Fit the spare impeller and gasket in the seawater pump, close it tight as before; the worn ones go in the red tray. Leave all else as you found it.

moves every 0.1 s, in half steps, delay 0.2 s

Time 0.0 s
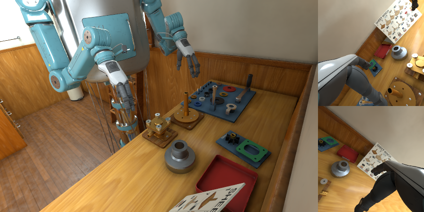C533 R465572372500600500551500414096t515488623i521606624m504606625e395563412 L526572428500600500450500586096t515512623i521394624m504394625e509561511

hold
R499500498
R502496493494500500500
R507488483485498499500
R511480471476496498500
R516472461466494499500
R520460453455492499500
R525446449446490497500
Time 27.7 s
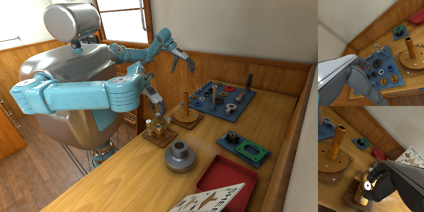C533 R489615412499600501547501411032t515523624i524570626m506570625e469557364 L527591480500600500405500531096t515512623i521394624m504394625e472582540

R499498498499614498500e497488541
R500500500500614500500e498500530
R500500500500614500500
R500500500500614500500
R500500500500614500500
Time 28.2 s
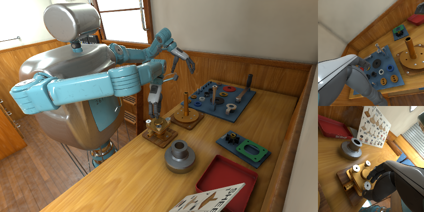C533 R489615412500600501455501411032t515523624i524570626m506570625e469554374 L527591480500600500405500531096t515512623i521394624m504394625e471582540

R500500500500614500500
R499502498500614500500
R499502498500614500500
R500500500500614500500
R500500500500614500500
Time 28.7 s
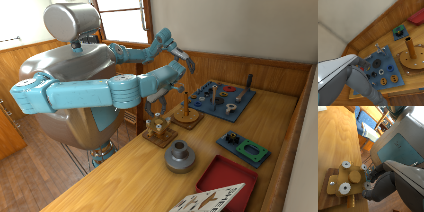C533 R488616412501600500400501496032t515523624i524570626m506570625e469559366 L527591480500600500405500531096t515512623i521394624m504394625e471582540

R500504500500614500500
R500506500500608500500t500504500i500496500m500497500
R498508501502592499500t500505500i500494500m500495500e473486421
R498506501502568499500
R498504501502536499500t500504500i500494500m500495500
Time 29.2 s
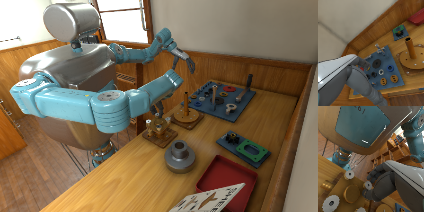C533 R489616412500600499444501583028t515525624i524568626m506569625e465561340 L527591480500600500405500531096t515512623i521394624m504394625e471582540

Rt500499500i500494500m500495500
Ri500494500m500495500
Ri500499500m500495500
R500500500500492500500t502511498i499495498m500497498
R501500497500472500500t503524493i498490496m499493496
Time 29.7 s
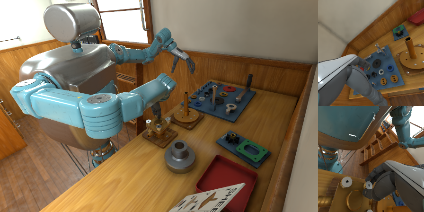C533 R488617413500600500465500594020t514526624i524560626m506561626e461558333 L527591480500600500405500531096t515512623i521394624m504394625e472582540

R501502497500446500500t503528490i497487495m499490494
R500502500500416500500t502522493i498489496m500491496
R500500500498396501500t502522493i498487495m500490496
R500500500498388501500t502525491i498485494m500488495
R500500500499386498500t503529489i497484494m499487494
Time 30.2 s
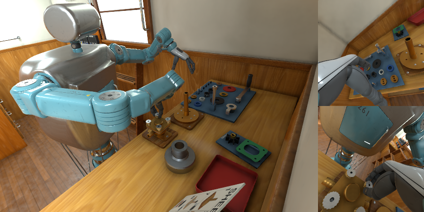C533 R489617412500600500419500559016t515530624i524560625m506561625e467561347 L527591480500600500405500531096t515512623i521394624m504394625e472582540

R499500498499386498500t503531488i496483494m499486494
R500500500499386498500
R500500500497386499500t503531487
R500500500497386499500i497483493m500487494
R500500500499386498500
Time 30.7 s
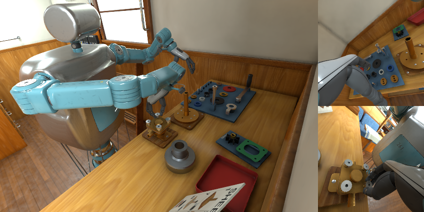C533 R489617412500600501408500460015t516530624i524560626m505560625e469559370 L527591480500600500405500531096t515512623i521394624m504394625e472582540

R500502500500386500500
R500502500500386500500
R500500500499386498500e500482483
R500500500499386498500e502498463
R500502500502386499500e502502451
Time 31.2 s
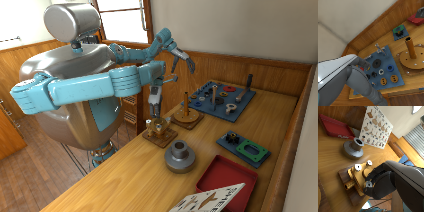C533 R489617412499600500478500402015t516530624i525560626m506560625e469554374 L527591480500600500405500531096t515512623i521394624m504394625e472582540

R500502500502386499500e500500439
R500500500502384499500t501530487e497510429
R500500500500386500500e493510418
R500502500500386500500
R498500501502386499500e477490402
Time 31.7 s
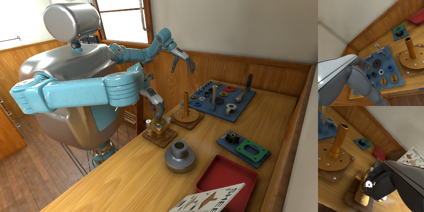C533 R489617412499600500574500432015t515530624i525560626m506560625e469555360 L527591480500600500405500531096t515512623i521394624m504394625e471582540

R498500501503386501500
R498502501501386502500
R498500501500386500500
R497502499501390502500
R497502499503398501500t502523492i497488495m500490495e470466457
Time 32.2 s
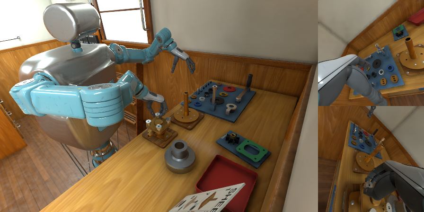C533 R489617413500600498592501539015t514530624i525559626m506561625e461551332 L527591480500600500405500531096t515512623i521394624m504394625e471582540

R497500499503420501500t501508498i499496499m500496499
R499500498503446501500t500499500i500501500m499500500
R500498500503478501500t500498500i500501500m500501500
R500498500503508501500t500498500i500501500
R498496501500546500500t500498500i500502500m500502500e504542494
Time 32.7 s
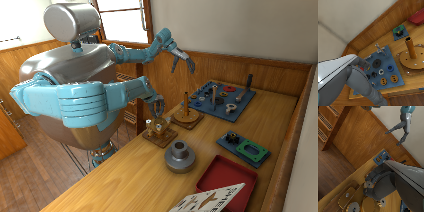C533 R489617412500600499553501585019t514528624i525561626m506562625e456545326 L527591480500600500405500531096t515512623i521394624m504394625e471582540

R500492500500578500500t500495500i500507500m500505500e511560502
R502490499500600500500i499509499m500507499e524544532
R502492499499610498500t501498500i499506499m500506499
R503498501499614498500m500503500
R503500501499614498500e541504600
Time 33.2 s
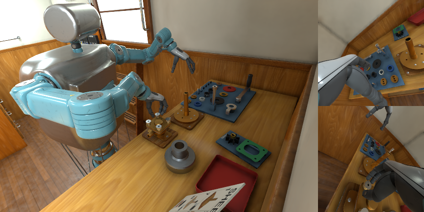C533 R489615412499600500595501530032t514523624i524570625m506570625e461554332 L527591480500600500405500531096t515512623i521394624m504394625e472582540

R500500500500614500500m500499500e534496605
R498500501498616501500
R500500500498616501500e517510598
R500500500498614501500e510504583
R497500499498614501500e504486573
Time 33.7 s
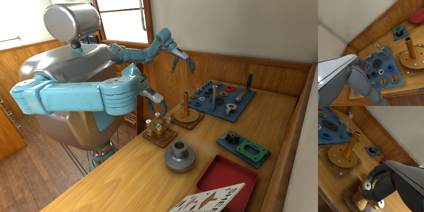C533 R489615412499600501573501432032t515524624i524570625m506570625e469557357 L527591480500600500405500531096t515512623i521394624m504394625e472582540

R497500499498614501500e500474568
R500500500497614499500e497480554
R500500500499614498500e498496537
R500500500500614500500e498508520
R500500500500614500500
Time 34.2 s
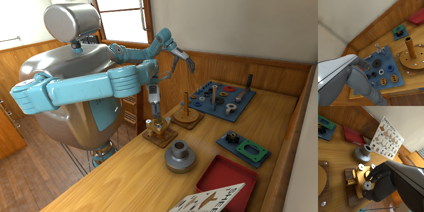C533 R489615412500600500487500401032t515524624i524570625m506570625e469553371 L527591480500600500405500531096t515512623i521394624m504394625e472582540

R498500501500614500500
R498500501500614500500
R500500500500614500500
R499500498500614500500
R499500498500614500500
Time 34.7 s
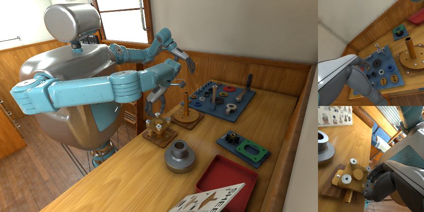C533 R488615412500600500407500463032t515524624i524570625m506570625e469558371 L527591480500600500405500531096t515512623i521394624m504394625e472582540

R500500500500614500500
R500502500500614500500
R500506500500614500500i500501500e472492393
R500508500502602499500t500504500i500496500m500496500
R500508500502584499500
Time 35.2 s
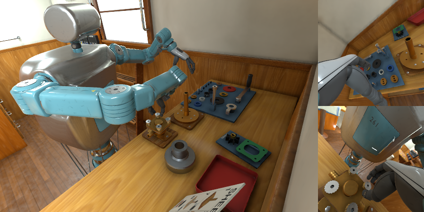C533 R488615412500600499422501563032t515524624i524570625m506570625e467560348 L527591480500600500405500531096t515512623i521394624m504394625e472582540

R498506501502554499500t500504500m500496500
R498502501502524499500t500503500i500496500m500496500
Rt500499500i500496500m500496500
Ri500496500m500496500
Ri500496500m500496500
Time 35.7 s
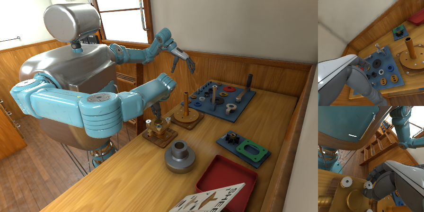C533 R489617412500600500466500594022t515527624i524564625m506564625e461557332 L527591480500600500405500531096t515512623i521394624m504394625e472582540

Ri500496500m500496500
R500500500498484501500i500496500m500501500
R499502498498462501500t501501500i499500500m500499500
R501502497500434500500t502514497i499495498m500494497
R501500497500408500500t502524493i498490496m500488495
R500500500500392500500t502521493
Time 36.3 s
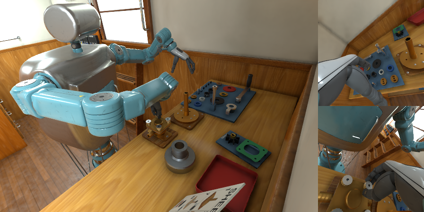C533 R488617412500600500448500585020t515526624i524561625m506562625e464560339 L527591480500600500405500531096t515512623i521394624m504394625e472582540

R500500500500386500500t502522492i498488495m499488494
R500500500499386498500t502525491i497486495m499487494
R500500500499386498500t502528489i497485494m499485493
R500500500499386498500
R500500500497386499500m500487493
